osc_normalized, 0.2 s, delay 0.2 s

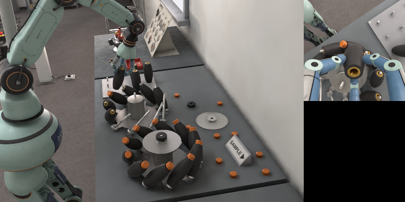R 389 261 221, -35 14 -93, 82 52 -24, 37, tips 0 -27 147, 23 13 146, -23 13 146. Base. Camera 466 -1203 895, 3 86 -51, 99 -8 -7

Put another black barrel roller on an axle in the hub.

[0.100, -0.267, 0.000, 0.025, 0.095, -0.090, 0.69, 0.000, 0.000, 0.000, 0.000, 0.000, 0.000, 0.000, 0.000, 0.000, 0.000, 0.000, 0.000]
